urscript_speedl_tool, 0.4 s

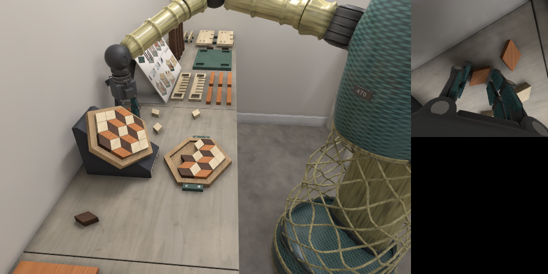R -296 554 913, 0 100 0, 76 0 65, 45. Base. Camera 584, 0 58 81, 100 0 0

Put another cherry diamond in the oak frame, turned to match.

speedl(in_tool([-0.001, 0.000, 0.000, 0.00, 0.00, 0.00]), a=5)
rq_move(189)
set_base([0.000, 0.000, 0.000])
